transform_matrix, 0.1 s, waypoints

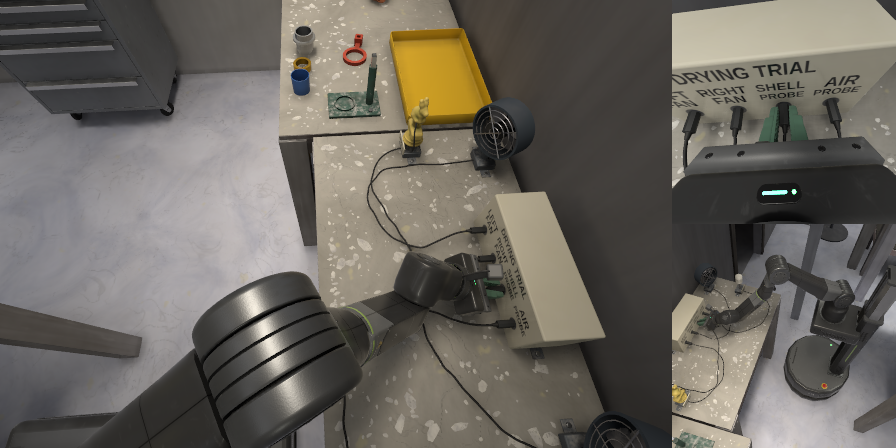R 786 308 53, 82 0 -57, 0 -100 -1, 14. Base. Camera 448 151 714, 2 45 -89, 100 -7 -1
matrix: 0.572 -0.001 0.820 0.786 -0.007 -1.000 0.003 0.308 0.820 -0.008 -0.572 0.053; gripper: 0.014
base: 0.000 0.000 0.000

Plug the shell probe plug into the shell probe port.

matrix: 0.573 -0.003 0.820 0.785 -0.007 -1.000 0.001 0.307 0.820 -0.006 -0.573 0.052; gripper: 0.030
